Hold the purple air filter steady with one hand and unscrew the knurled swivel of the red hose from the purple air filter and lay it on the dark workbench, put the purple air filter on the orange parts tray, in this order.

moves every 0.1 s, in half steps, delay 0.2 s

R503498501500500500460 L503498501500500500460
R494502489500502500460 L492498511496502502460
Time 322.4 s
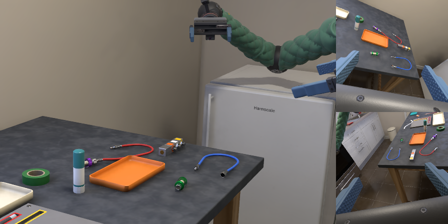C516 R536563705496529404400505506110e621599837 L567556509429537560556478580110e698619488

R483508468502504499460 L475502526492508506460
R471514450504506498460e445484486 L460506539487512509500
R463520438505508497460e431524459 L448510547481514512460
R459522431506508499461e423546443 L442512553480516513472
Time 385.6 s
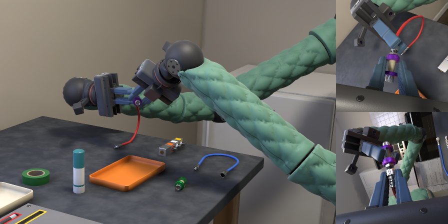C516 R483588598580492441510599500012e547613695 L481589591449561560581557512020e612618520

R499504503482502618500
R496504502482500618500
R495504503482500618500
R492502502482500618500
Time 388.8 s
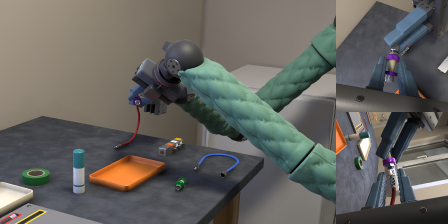C516 R478589598441504419492400501020e569642739 L481589591448561560581557512020e612618520

R506506503518498382500
R508504503519498382500e430422431
R511502503520498379500
R513498502520498379500e448430410
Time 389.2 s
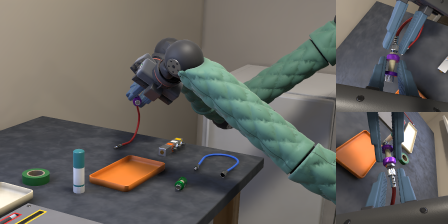C516 R479590598463550422428431491020e558631733 L481589591448561560581557512020e612618520

R512496505519498377500e459436404
R513496504517498378500e469444401
R512494505518498380500e477450404
R511492503518496382500e488460404
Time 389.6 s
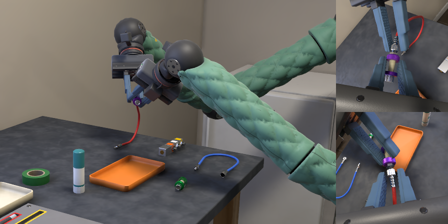C516 R481590598521568430402516485020e547617716 L481589591448561560581557512020e612618520

R510490502518498382500e497470409
R510490502518498380500e507484415
R508490503517498381500
R505490502513498400500e512504462
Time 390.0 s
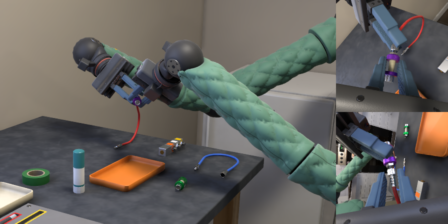C516 R482589598571535439450586491020e545610698 L481589591448561560581557512020e612618520

R504492503511498426480e500500500
R502492504507500458500e492490511
hold
R501496502
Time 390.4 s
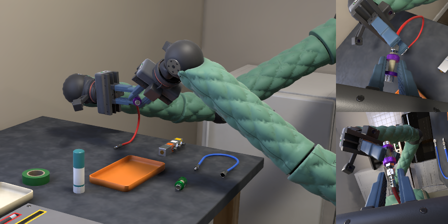C516 R483588598580488441516599501012e548615693 L481589591448561560581557512020e612618520

hold
R501500502497502520500e477464508
R501500502492502545500e459438535
R502502504489502578500
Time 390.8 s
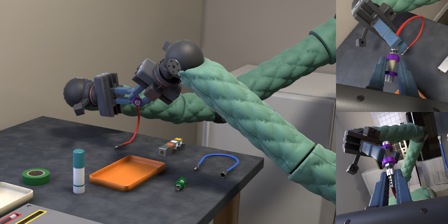C516 R483588598580490441512599500012e547613695 L481589591448561560581557512020e612618520

R502504504485502605500
R499504503483502619500
R496504502481502623500
R494504501481500618500
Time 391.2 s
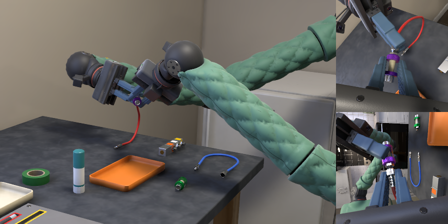C516 R483590598569538439446584491012e540603709 L481589591449560561581557512020e612619520

R492500502482500618500
R492498502482500613500
R495496503481500607500e522536568
R494494501483500606500e535558554
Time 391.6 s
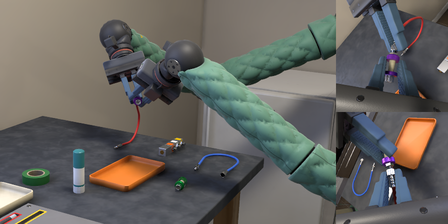C516 R481591598525569432403520485012e540603723 L481589591449560561581557512020e612618520

R494494501481500611500
R494492501482500616500e552572556
R496488502482500618500e561578547
R498488501482500620500e569588532
